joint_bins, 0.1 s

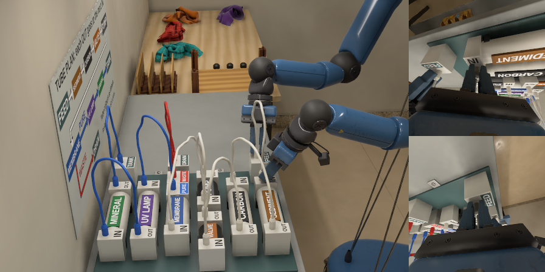R joints -18 25 82 23 -88 -48, 588 42 93, 18 47 -87, -93 36 0, 13. L joints 3 15 97 19 -88 -36, 601 174 95, 41 -30 -86, 59 81 0, 13. Torso joints 726. Base. Camera 969 1288 848, -16 -86 -48, -98 20 -3

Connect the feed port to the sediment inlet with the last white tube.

127 125 132 125 130 138 0 131 130 125 134 126 118 1 128 128 128 128
